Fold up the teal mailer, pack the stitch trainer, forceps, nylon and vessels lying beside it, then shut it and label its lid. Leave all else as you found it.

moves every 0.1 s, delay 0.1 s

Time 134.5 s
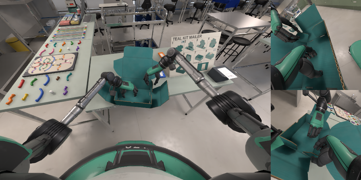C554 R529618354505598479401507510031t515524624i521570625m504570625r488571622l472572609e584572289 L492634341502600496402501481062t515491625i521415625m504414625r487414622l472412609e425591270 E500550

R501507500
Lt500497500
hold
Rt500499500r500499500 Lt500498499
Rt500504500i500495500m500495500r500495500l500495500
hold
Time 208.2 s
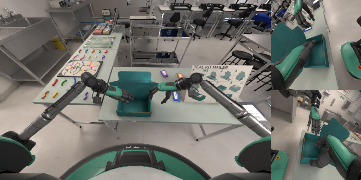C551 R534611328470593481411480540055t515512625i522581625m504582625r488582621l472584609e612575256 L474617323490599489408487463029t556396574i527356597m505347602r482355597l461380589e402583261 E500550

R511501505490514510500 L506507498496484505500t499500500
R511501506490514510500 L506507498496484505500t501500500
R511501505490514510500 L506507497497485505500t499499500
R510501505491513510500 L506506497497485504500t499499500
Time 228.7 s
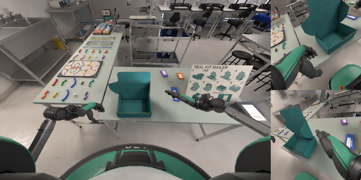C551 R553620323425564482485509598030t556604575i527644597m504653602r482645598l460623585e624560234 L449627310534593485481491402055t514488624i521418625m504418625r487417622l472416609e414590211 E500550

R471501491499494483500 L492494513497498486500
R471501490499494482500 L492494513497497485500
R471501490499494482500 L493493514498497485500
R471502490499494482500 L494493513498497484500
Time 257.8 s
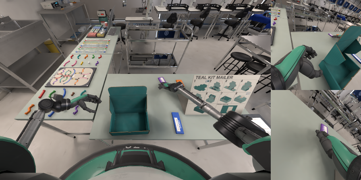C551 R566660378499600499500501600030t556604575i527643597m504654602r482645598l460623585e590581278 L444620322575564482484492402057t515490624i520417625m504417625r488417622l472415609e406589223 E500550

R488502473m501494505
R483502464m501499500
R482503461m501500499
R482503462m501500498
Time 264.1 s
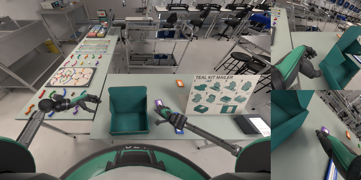C551 R550659314501600492489508599031t556604575i527643597m504655600r482645598l460623585e612579240 L444620322575564482484492402057t515490624i520417625m504417625r488417622l472415609e406589223 E500550

R499503495
Rm502491509
Rm502491510
Rm502491510 B498500500
Rm502490510 B489500500
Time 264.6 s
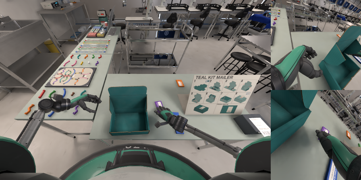C551 R549659312501600492489508599030t556604575i527643597m504655600r482645598l460623585e612579239 L444620322575564482484492402057t515490624i520417625m504417625r488417622l472415609e406589223 E500550

B473501500
Rm502489512 B458502501
Rm501489512r500501499 B448502501
Rm501489512r500499500 B446502501
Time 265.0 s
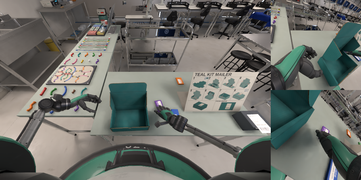C552 R549659312501600492489508599031t556604575i527643597m505656599r482645598l460623585e612578236 L443620321575564482483491402057t515490624i520417625m504417625r488417622l472415609e406589220 E500550

R501504495m501488512r500499500 B451502501
B463501501
Rm500490510 B479501500
Rr500501500
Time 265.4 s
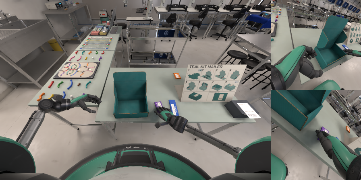C551 R549659313501600493489507599029t556604575i527643597m505653603r482644598l460623585e612579241 L444619322575564483484492402057t515490624i520417625m504417625r488417622l472415609e406590225 E500550

hold
Rm500491509
hold
hold
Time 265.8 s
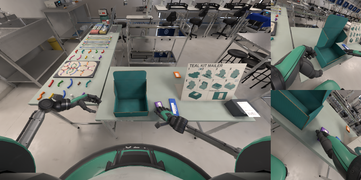C551 R549659312501600493489507599029t556604575i527643597m505652603r482645597l460623585e613578237 L444620322575564482484492402057t515490624i520417625m504417625r488417622l472415609e406589222 E500550

Rm500492508
hold
hold
Rm500492508
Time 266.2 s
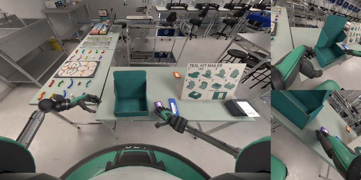C551 R549659312501600493489507599029t556604575i527643597m505653603r482645598l460623585e612578238 L444620322575564482484492402057t515490624i520417625m504417625r488417622l472415609e406589223 E500550

hold
R500497500500500500500
R500484501m499492508 L500498498
R502471502m499495505 L500496495
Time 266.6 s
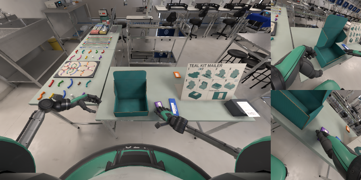C551 R549658312501600494489506599028t556604575i527643597m505651605r482645598l460623585e612578238 L444620322575564482484492402057t515490624i520417625m504417625r488417622l472415609e406589223 E500550

R508461504500500500500m500503497 L500495492
R516459506502499500500m500507493 L500495491
R525461510504499501500m500507493 L501495490
R531464513505499501500 L500494490
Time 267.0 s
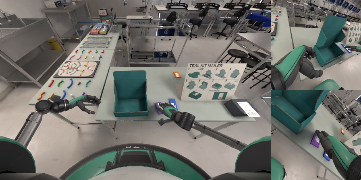C551 R553644314501600496489504599027t556604575i527643597m504649607r482645598l460623585e619570239 L444618319575564482484492402057t515490624i520417625m504417625r488417622l472415609e406589220 E500550

R534465515505499501500m500502498 L500493490
R534465516506499501500 L500493489
R534465515506500501500 L500494489
R533465514506499501500 L500494490
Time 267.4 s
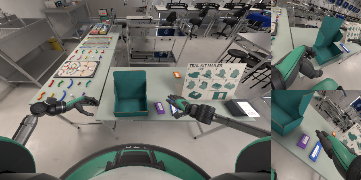C551 R566629320500600504488496599030t556604575i527643597m504654602r482645598l460623585e628549240 L443615315575564482484492402057t515490624i520417625m504417625r488417622l472415609e406587215 E500550

R534466515506499501500 L500494491
R534467515505499501500e495436506 L500495492
R532470513505500500500e493453497 L500496493
R526475510504500500500 L500496494
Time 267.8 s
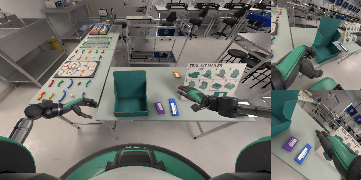C551 R580615326498599513487487598030t556604575i527643597m504654602r482645598l460623585e629519245 L444613311574564482484492402057t515490624i520417625m504417625r488417622l472415609e407586212 E500550

R515486505502500500500 L500498496
hold
hold
hold
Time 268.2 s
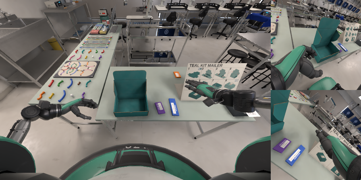C551 R587608329498599517487483598030t556604575i527643597m504654602r482645598l460623585e627510243 L443612309575564482484492402057t515490624i520417625m504417625r488417622l472415609e407585210 E500550

hold
hold
Rt504498501i500498503m500499501
Rt520479513i498489512m500493507r501497502
Rt520449532i496479519m500477517r502490510l502497504
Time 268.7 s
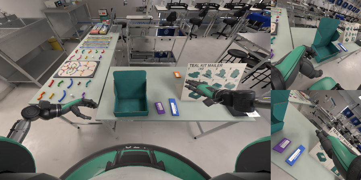C551 R587608329498599517487483598030t556603575i527643597m504653602r482645598l460623585e627510243 L443612309575564482483492402057t515490624i520417625m504417625r488417622l472415609e407585210 E500550

Rt497421545i495471521m500462520r503480516l506490511
Rt452408539i496473516m500462515r504475517l509488513
Rt442429520i498482509r503472515l509488511
Rt455459503m500489502r502482508
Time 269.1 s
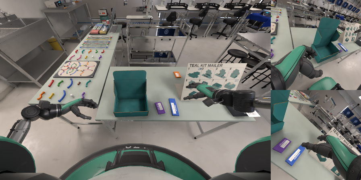C551 R587608329498599517487483598071t562530620i522615620m504617623r485626613l465615594e627510243 L443612309575564482483492402057t515490624i520417625m504417625r488417622l472415609e407585210 E500550

Rt481483497r501489504l503494504
Rt493494498
Rl502497502
hold
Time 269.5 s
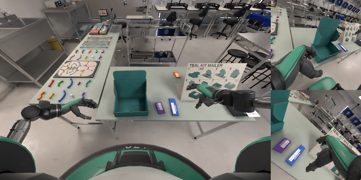C551 R587608329498599517487483598096t517489623i521606624m504607625r487607622l471605601e627510243 L443612309575564482483492402057t515490624i520417625m504417625r488417622l472415609e407585210 E500550

E493499
Rl500501500 E472496
E440492
E405488
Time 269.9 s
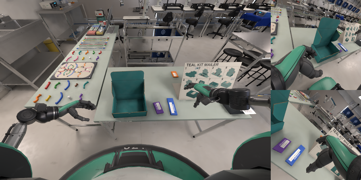C551 R582608333497599517482483597096t516488623i521606624m504606625r487607622l472605602e627510250 L440612306575564486489492401057t515490624i520417625m504417625r488417622l472415609e408585205 E497550

E376484
E357482
E352481
E361482
